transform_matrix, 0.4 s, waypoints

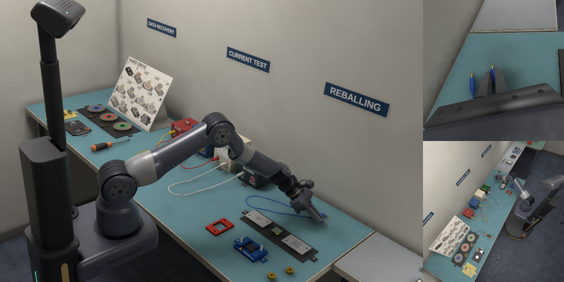R 701 -356 28, 35 -68 -64, -89 -46 0, 10. Base. Camera -516 -1078 1018, 59 66 -46, 76 -64 6
matrix: 0.288 -0.890 0.353 0.701 -0.571 -0.455 -0.683 -0.356 0.769 -0.005 -0.640 0.028; gripper: 0.010
base: 0.000 0.000 0.000

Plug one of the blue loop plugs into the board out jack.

matrix: 0.401 -0.824 0.400 0.686 -0.508 -0.564 -0.651 -0.307 0.762 0.058 -0.645 0.076; gripper: 0.000
